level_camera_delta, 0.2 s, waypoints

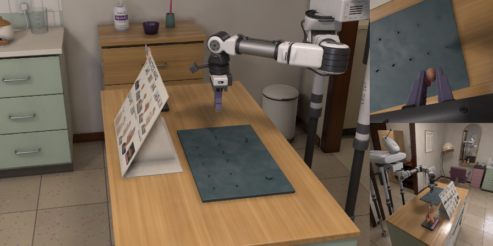R 111 690 1584, 0 100 -1, -7 1 100, 16. Base. Camera 825, 0 43 90, 100 0 0

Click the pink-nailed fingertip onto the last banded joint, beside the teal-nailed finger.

R468477552501536500484 B500500500
